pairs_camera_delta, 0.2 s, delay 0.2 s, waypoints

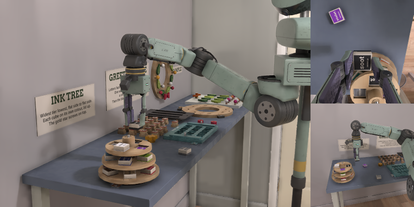R -64 54 1278, 0 98 20, 91 8 -41, 33. Camera 450, 0 -98 -19

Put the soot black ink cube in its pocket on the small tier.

position x=+1 y=+5 z=-79 rotation rx=-0.5 ry=-1.0 rz=-0.2 grip=-16
